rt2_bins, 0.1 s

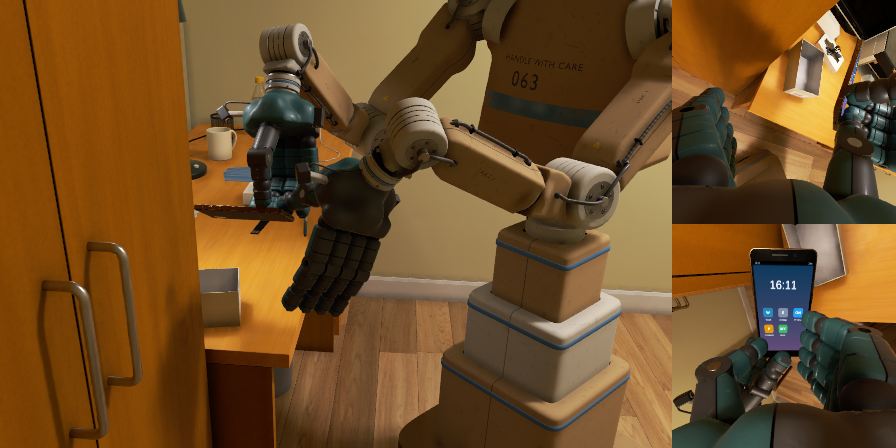R 653 -144 232, 37 35 -86, -72 -47 -51, 47, tips 0 -38 180, 43 35 184, 14 35 184, -14 35 184, -43 35 184. L 671 -34 183, 27 -58 -76, -30 -81 51, 156, tips 0 98 180, 43 -93 183, 14 -93 183, -14 -93 183, -43 -93 183. Camera 1195 684 589, -59 -72 -38, -78 63 1

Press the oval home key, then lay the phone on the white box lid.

0 128 128 128 128 128 128 203 128 128 128 128 128 128 128 128 128 128 128 128 128 128 128 128 128 128 128 128 128 0 128 128 128 128 128 128 128 128 128 128 128 128 128 128 128
